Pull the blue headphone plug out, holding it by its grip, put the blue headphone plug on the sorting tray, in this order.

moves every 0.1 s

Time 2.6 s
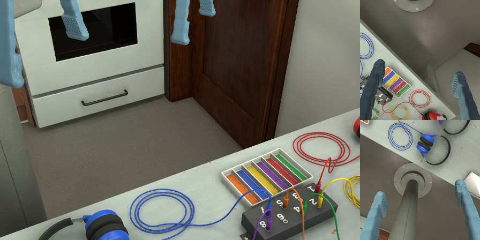C537 R455569375500600500461500408124e400519314 L505587439500600500539500592124e511544520

L500500500500500500487
L503504493498493502500
L508510482494481506473
L512517472491471510500
L515520467489465512476
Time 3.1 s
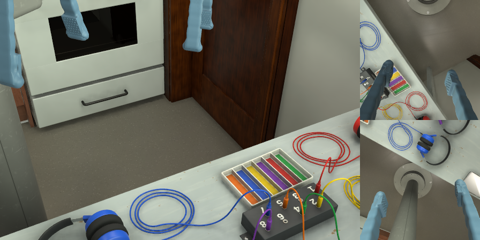C537 R455569375500600500461500408124e400519314 L508591433493600493518508598092e511549518

L515521466489463513500
L516521465488463512486e495545492
L516522464488463512500e493547492
L516522464488462512487e490548492
L516522465488462512500
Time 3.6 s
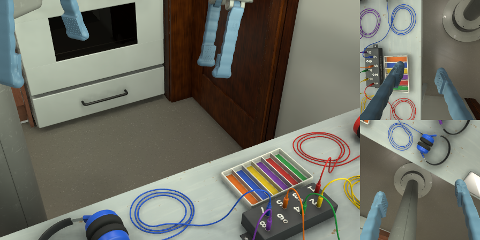C537 R455569375500600500461500408124e400519314 L515599419485594471462522590058e509566514

L516522465488462512486
L516522465488462512500
L517522465488462512486
L517522465488462512500e479548488
L517522465488462512486
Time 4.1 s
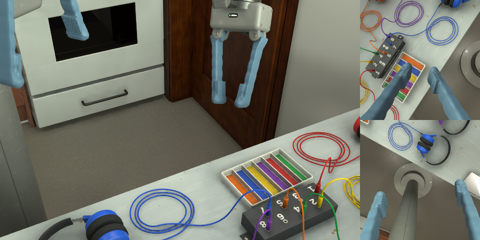C537 R455569375500600500461500408124e400519314 L522609404491586449418523553026e503585510

L516523465488462512500
L516524466488462512500e475541487
L516524467488462512500e479532491
L516524467488462511500e484523494
L515525468488463511500e487517494
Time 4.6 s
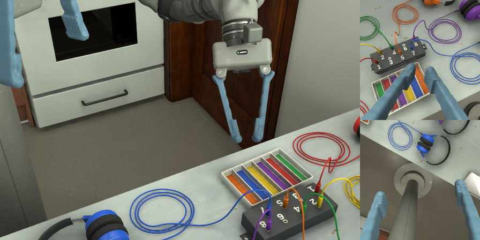C537 R455569375500600500461500408124e400519314 L529619391509576436401510498018e494600505

L514526468488465510500e488516491
L512525470491473508500e492511488
L510523473494484504500e495506486
L506518480
hold
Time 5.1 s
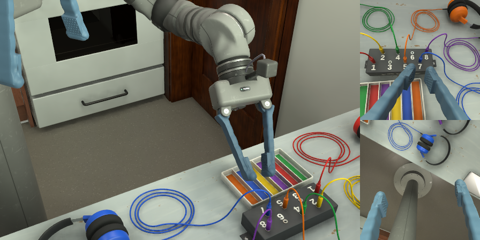C537 R455569375500600500461500408124e400519314 L534629380522571433405500469018e491604500

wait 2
L500500500500500500500
hold
L501501498
L503505492
L505510486
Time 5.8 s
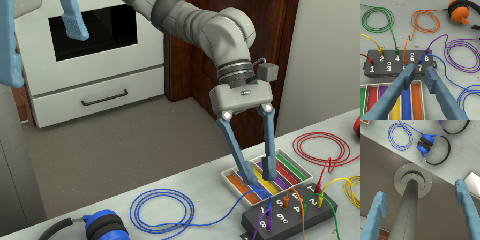C537 R455569375500600500461500408124e400519314 L534629379522571433405500469018e491604498

L506514481
L507515479e501498481
L506513479e504494483
L506511482e504494485
L504508486
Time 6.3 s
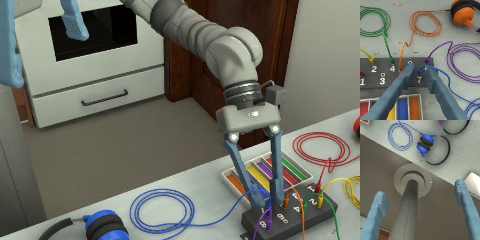C537 R455569375500600500461500408124e400519314 L537635371522571433405500469018e492603491

L503506491
hold
L501501497
hold
L501500500500500500482
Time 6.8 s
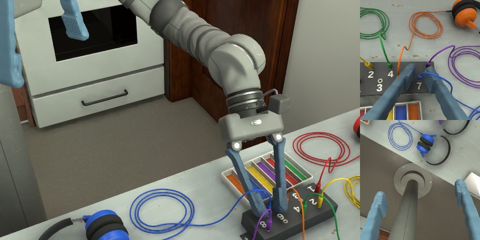C537 R455569375500600500461500408124e400519314 L537637368522571433405500469018e492603488

hold
hold
L500500500
hold
hold
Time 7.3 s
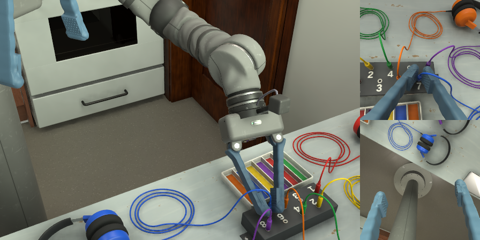C537 R455569375500600500461500408124e400519314 L537637368522571433405500469006e492603488

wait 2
L501496500
L501493500
L501488500
L501482500
L501477501
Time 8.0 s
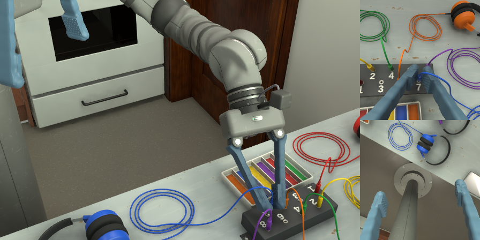C537 R455569375500600500461500408124e400519314 L538633368522571433405500469007e493602488

L500479501
L499487500
hold
L499498500
hold
hold
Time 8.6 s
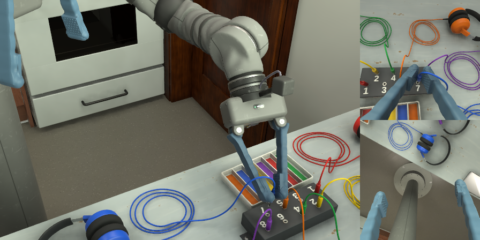C537 R455569375500600500461500408124e400519314 L538629368522571433405500469006e495599488

hold
L498501508507501502500e511485501
L496502517514502503500e520470500
L496503525520503505500
L495504528523504506500
L495505528524504506500
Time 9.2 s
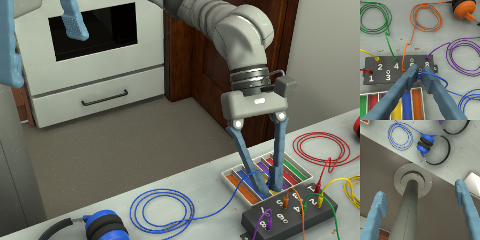C537 R455569375500600500461500408124e400519314 L536630375517583446404501472006e501590488

L495505529524504506500
L494507529524504506500
L494508529523504506500
L494510528523503506500
L495512527523503505500
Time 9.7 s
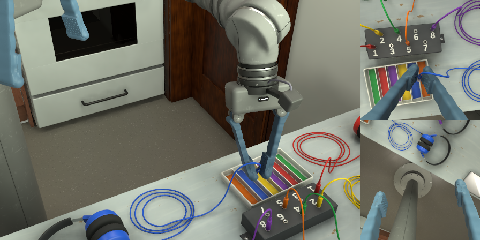C537 R455569375500600500461500408124e400519314 L533633386506597475403501478006e506577483

L495516523522503505500
L496519518520503505500
L497515511514503504500
hold
hold
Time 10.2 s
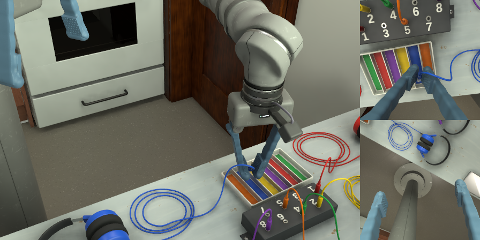C537 R455569375500600500461500408124e400519314 L532639393499600500402499482006e506571473

L500500500501500499500
hold
L500500500
L500500500500500500500
L500503500
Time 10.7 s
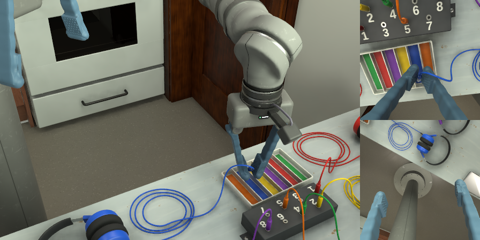C537 R455569375500600500461500408124e400519314 L532639393500600500402500482006e506570472

L500508500
L500512500
L500513500
L500510500
hold
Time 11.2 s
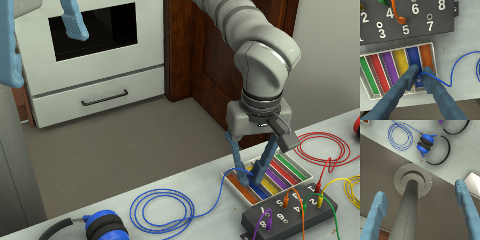C537 R455569375500600500461500408124e400519314 L532643393500600500402500482006e505572472

hold
hold
hold
L500500500500500500514
hold
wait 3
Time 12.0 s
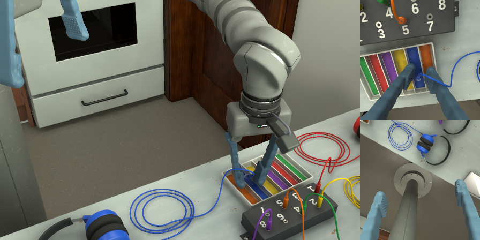C537 R455569375500600500461500408124e400519314 L532643393500600500402500482021e505573472

hold
L499498505
L498495514
L497485523
L496470527
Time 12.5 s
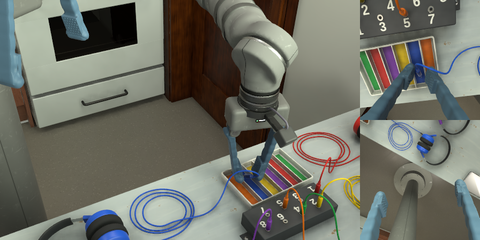C537 R455569375500600500461500408124e400519314 L531642396500600500402500482021e507572476

L496454525
L496443520
L497441514500500501540
L498445510501500501540
L499458507501500501540
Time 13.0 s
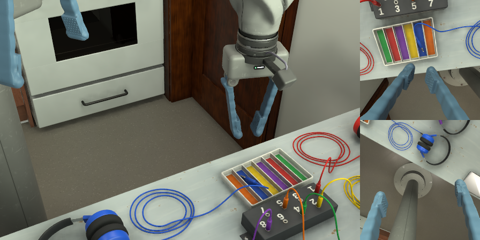C537 R455569375500600500461500408124e400519314 L530621405500600500402500482026e511561486

L499475503501500501540
L499490502500500501540
L500498500500500500540
L500499500500500500540
L500500500500500500540
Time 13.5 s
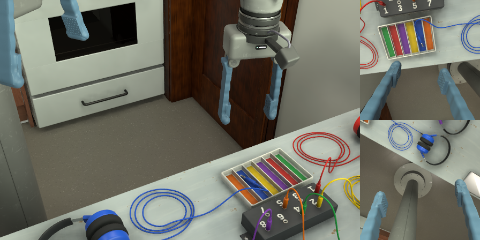C537 R455569375500600500461500408124e400519314 L529614406500600500402500482081e512557487

L500500500500500500540
L501500500500500500523
hold
hold
hold
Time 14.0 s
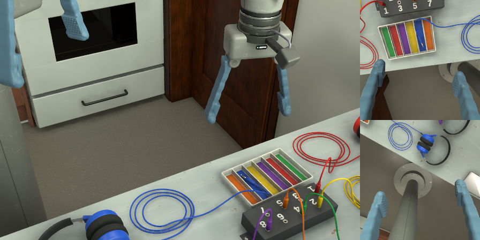C537 R455569375500600500461500408124e400519314 L529614406500600500402500482124e512556487

hold
hold
hold
hold
hold
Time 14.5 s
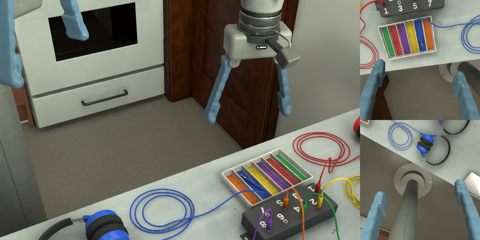C537 R455569375500600500461500408124e400519314 L529614406500600500402500482124e512556487

done
